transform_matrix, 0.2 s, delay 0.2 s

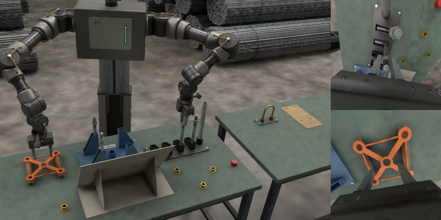R 508 -304 89, 0 0 -100, 33 -94 0, 64. L 357 388 205, 0 0 -100, 94 35 0, 24. Base. Camera 1850 148 1230, -84 8 -54, 5 100 7
right matrix: 0.943 0.334 0.001 0.508 0.334 -0.943 -0.002 -0.304 0.001 0.002 -1.000 0.089; gripper: 0.064
left matrix: -0.354 0.935 -0.003 0.357 0.935 0.354 -0.002 0.388 -0.001 -0.003 -1.000 0.205; gripper: 0.024
base: 0.000 0.000 0.000

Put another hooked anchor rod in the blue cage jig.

right matrix: 0.942 0.334 0.002 0.508 0.334 -0.942 -0.002 -0.304 0.001 0.002 -1.000 0.089
left matrix: -0.353 0.936 -0.005 0.356 0.936 0.353 0.000 0.388 0.002 -0.005 -1.000 0.205; gripper: 0.000
